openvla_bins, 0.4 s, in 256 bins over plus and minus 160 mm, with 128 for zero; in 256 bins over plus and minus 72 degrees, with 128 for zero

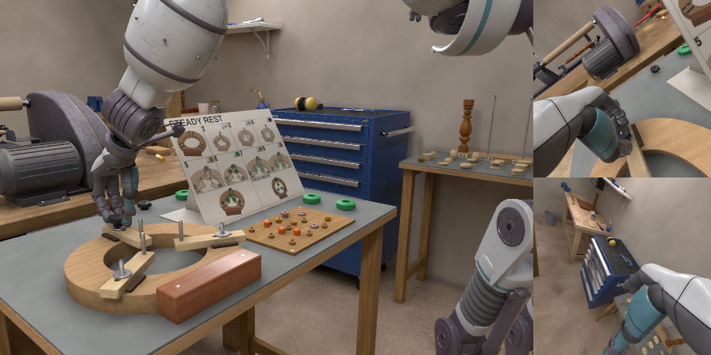R 534 -561 1422, 0 97 24, -5 -24 97, 119, tips 21 -14 152, 30 130 154, 6 130 155. L -315 81 886, -1 97 23, 76 16 -63, 30, tips 23 -32 153, 34 -82 154, 10 -84 154. Base. Camera 373, 0 -97 -24

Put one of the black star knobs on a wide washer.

128 128 128 128 128 128 255 128 128 128 128 128 128 128 128 128 129 128 128 127 144 132 72 129 137 130 129 123 129 128 123 129 128 128 128
